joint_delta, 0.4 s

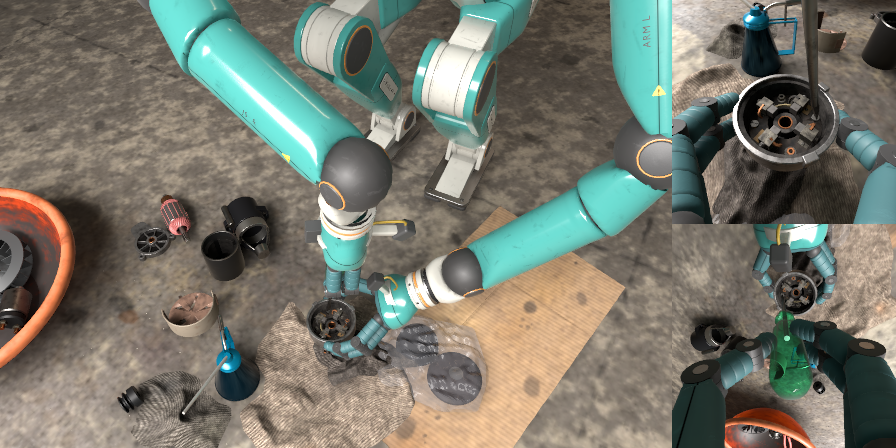R joints 119 11 -90 62 79 -84 42, 508 96 261, -10 -20 -97, 78 60 -20, 13, tips 0 -14 145, 12 13 145, -12 18 146. L joints 62 43 -72 69 -120 -20 -110, 503 80 81, 54 -69 -49, -79 -61 -2, 72, tips 0 46 145, 12 -43 146, -12 -43 146. Torso joints 19. Camera 828 325 846, -51 -36 -78, -54 84 -4

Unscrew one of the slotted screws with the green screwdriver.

R485633481744421579646487t500528485i500481491m500473488 L499501500502500501500485t500466492i500529495m500528495
